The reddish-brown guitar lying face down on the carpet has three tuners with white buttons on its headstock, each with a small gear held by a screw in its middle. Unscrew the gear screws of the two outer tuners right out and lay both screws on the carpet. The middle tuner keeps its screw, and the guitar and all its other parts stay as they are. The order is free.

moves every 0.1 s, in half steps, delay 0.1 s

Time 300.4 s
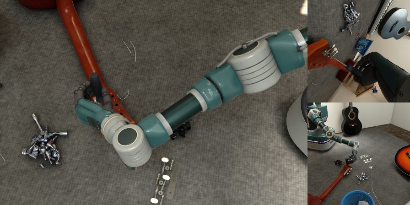C562 R479710364503532595402519497019t513529625i522563625m504562626r488562622l473559609e568669363

R502506499
R502506499
R504506498t504532487i498484494m500489495
hold
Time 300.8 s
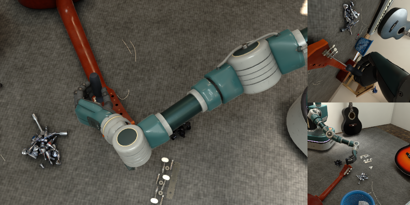C562 R478710365503532595402519497019t513529624i521563625m504562626r488562622l473559609e568669363

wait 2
R504506498
R504510498
hold
R506512499t506532488r501495498
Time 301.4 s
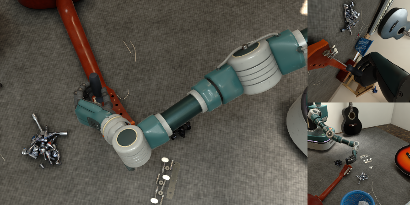C562 R478710364503532595402519497019t512529624i521563625m503563626r488562622l473559609e568668362

R505514497
R505516497
hold
hold
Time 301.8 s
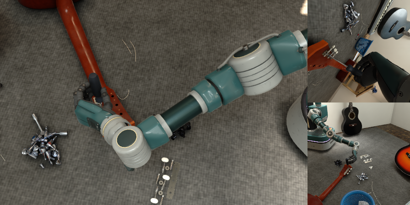C562 R478711364503532595402518497019t511529624i521563625m503562626r488562622l473559609e568668361

Rt508532488
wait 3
Rt509532488i500485495r500495498
R506514499499498498500
R506514499497496499500
R506514499497496499500
R508514498497494499500t510533488r500496499
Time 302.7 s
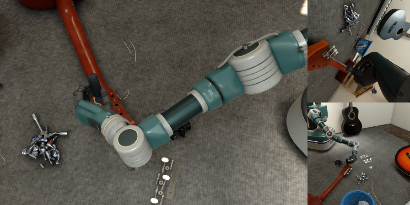C562 R478711364501532595402518495019t511529624i521563625m503562626r487562622l473559609e569670363

R507514496497492499500
R508516498499492498500
R508516498499492498500t507532487i499484494m501490496
R508516498498490501500
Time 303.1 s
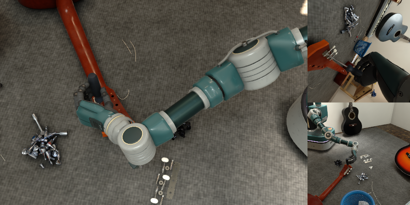C562 R478711364495532595402517489019t511529625i521563625m503563626r487563622l473559609e570673368

R508516498498490501500
R508514498497490499500
R508514498497490499500
R509514500497490499500
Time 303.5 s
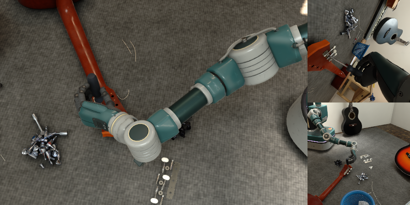C562 R478711364488533594403516482019t510529624i520563625m503563626r487563622l473559609e571676373

R508514498499490498500
R510514497500490500500
R510514497498490501500
R508514498497492499500
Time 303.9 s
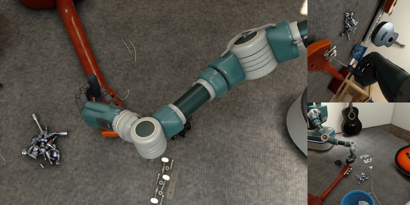C562 R478711364481533593404514475019t510529624i520563625m503563626r487563622l473559609e572678378

hold
hold
hold
R508516498499496498500
R508514498499494498500
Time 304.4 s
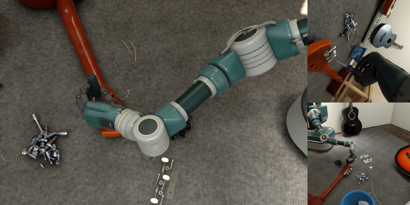C562 R478711364479533592405514474019t510529624i520563625m503563626r487563622l473559609e572678380

R509514500499492498500
R510514497499492498500
R510516497499490498500
R510516497499490498500
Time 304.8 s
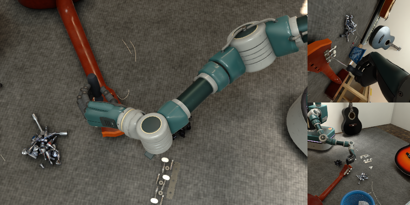C562 R479710364474533591406513469019t510529624i520563625m503563626r487563622l473559609e573678384

R510516497497490499500
R508516498497490499500
R509516500499490498500
R508516498499490498500
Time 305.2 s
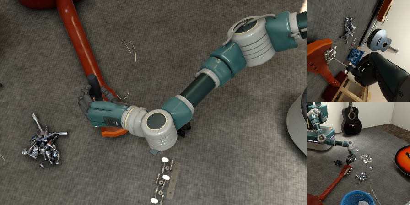C562 R479710364468534589408512462019t510529624i520563625m503563626r487563622l473559609e573678389

R508516498499488498500
R510516497497488499500
R511516499498490501500t509531488m501488495r501494498
R507510501500490500500t506522491i500488496m501491497l500499500
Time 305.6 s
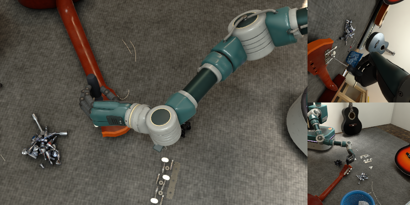C562 R480713363462534586411512455000t514547619i520554622m504556623r487560621l473559609e575679393

R501494502501490502500l500498500
R502496499499490503500t501487506i500505503m500503503r500500501
Rt501491506i500501502m500499502r500498501l500495500
R501500502t501493505i500500502m500498502
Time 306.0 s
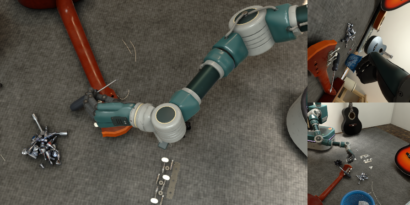C562 R480713363455534583414510449000t515545621i521557624m504555624r488557621l473557609e576679397

Rt500501502i500496500m500496500r500496500
R500498500t500504500i500495500m500496500r500496500
Ri500495500m500499500r500496500
Rt501512495i500493497m500496498
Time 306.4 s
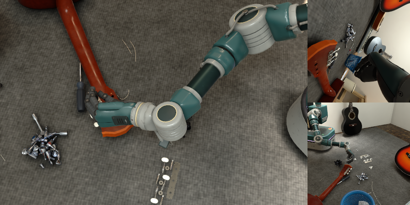C562 R480713363455534583414510449000t515542625i521554626m504551625r488553621l472553609e575679397

Rt503523490i499487495m500493497
R499496498499500503500t503524489i499488494
R494490497495498507500t502513495i499492497m500496499
R486484494490496512500t501502499i500497499m500499500
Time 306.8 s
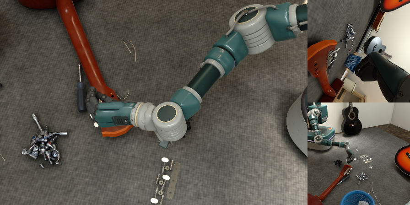C562 R480712363455534582414509449000t515546623i521553626m504549625r488551621l472553609e576679397

R476476492485496519500t501500500i501498500m501500500
R469466489482494525500t500500499i501498499e504504498
R463458486477492530500e506506499
R461452482472488533500t500502499m500499499e504504503
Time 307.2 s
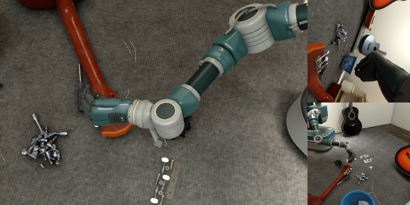C562 R474707361447536577416490446000t515543624i522554626m504550625r488551621l473553609e576679397

R458444481469484536500e503502505
R458436477466480538500e505504504
R461434473465474537500e505504504
R464430471464470535500e505504504
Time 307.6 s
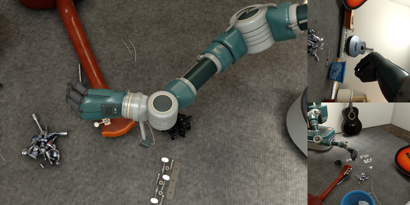C562 R464695356429536560430457443000t515543623i522554625m504550625r488551621l473553609e576680398

R469430471465466532500e505504504
R476434467468462528500e505504504
R483444468468460521500t500503500e505504504
R489454470471458513500t500504500i499497499e506504506
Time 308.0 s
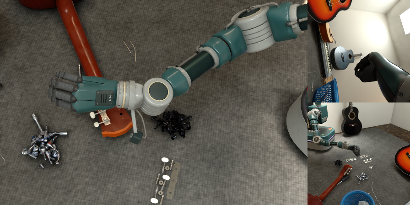C562 R458681348410531532456431442000t515543623i522554625m504550625r488551621l473553609e577680399

R495468473475456504500e506504506
R499482480479458495500e506504506
R502498487483462484500e506504506
R505516497487466475500e506504508
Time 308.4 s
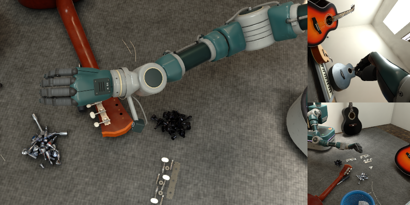C562 R456676342407535495473421445000t515544624i521554626m504550625r488551621l473553609e578681400

R507530510489472467500
R509542522492482459500
R510548536492490455500e509506504
R511560546494498449500e506502508
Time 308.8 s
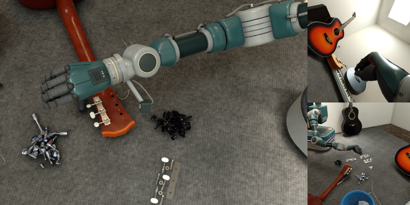C562 R458684344419555480463425445000t515544624i521554626m504550625r488551621l473553609e580682401

R509560561495508448500t500502498i500497499e504498512
R511562569495516448500e505504504
R512558575496522450500
R516554577495526453500
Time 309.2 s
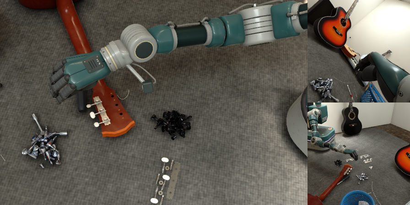C562 R461699357443580482434442451000t515544623i521554625m504550625r488551621l473553609e581683403

R518548577495530457500t501503500
R519544574496532462500
R519536569498532467500
R517528563498530471500
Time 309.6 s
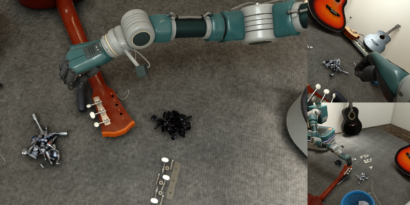C562 R465710374467593488412465470000t515543624i521554625m504550625r488551621l473553609e582683405

R515522553500526478500e501502497
R513516543500522482500t500503499e502502495
R511512530500516487500
R508506519501510493500
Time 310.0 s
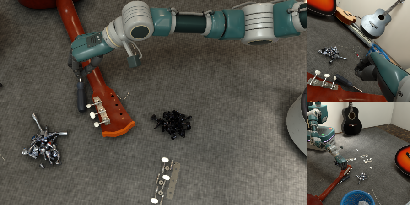C562 R469715384480598492403479487000t515544624i521554625m504550625r488551621l473553609e582683405

hold
R501498502500502500500
hold
hold
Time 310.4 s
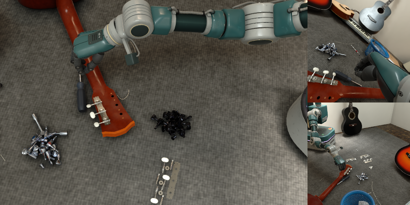C562 R469715386482598493402481490000t515544624i521554625m504550625r488551621l473553609e582683405

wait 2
R499502498t500502499m500500499l500501500
R497508499t500495500i500504500m500507501r499507501l499507501
R495518498t500484501i500513501m500512501r500512500l499515501
R492526497t500479501i500517501m500516501r500516500l499515500
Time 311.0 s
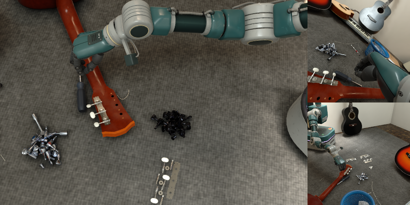C562 R469717386482598493402481490000t515542624i521555625m504553625r487554622l472557610e582683404

R489536497t500482500i500514500m500516500l501514499
R487540498r500511500l501509499
R486544499
R486542499501500502500t500499500r500504500
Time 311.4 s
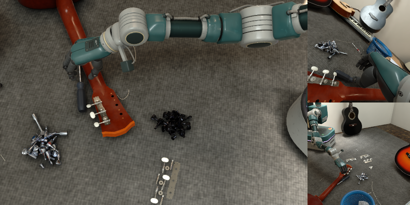C562 R466725386482598493402481490034t515522624i521571626m504571626r488570622l472573609e580682401

R487536498
R490530498
R493520499
R496512500
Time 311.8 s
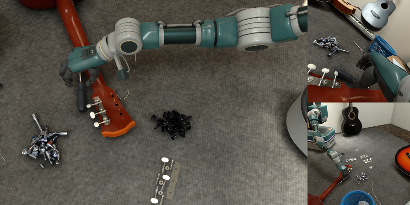C562 R463733385482598493402481490035t515522624i522571626m504572626r488572622l472574609e577680397

hold
R500500500
hold
R502498499
hold
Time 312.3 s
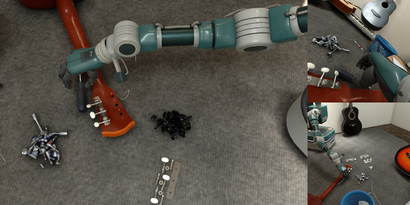C562 R463734385481598493402481490035t515522624i522571626m504572626r488572622l472574609e577680397

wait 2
R500502500
R502508499
R502510499
R502510499
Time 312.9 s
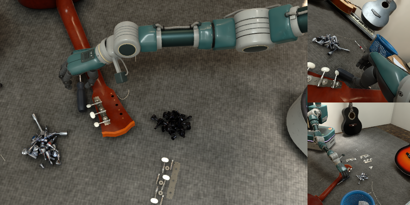C562 R463735385482598493402481490035t515522624i522571626m504572626r488572622l472574609e577680396

R500508500
R503510501
R503508501
R502510499
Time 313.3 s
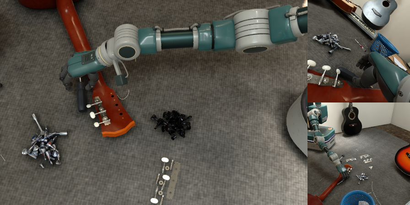C562 R463738385481598493402481490035t515522624i522571626m504572626r488572622l472574609e576680396

R500510500
R502510499
R503508501
R500508500
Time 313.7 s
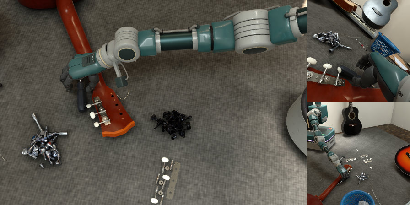C562 R463741385482598493402481490035t515522624i522571626m504572626r488572622l472574609e576680395

R498508501
R500508500
R500508500
R497506499
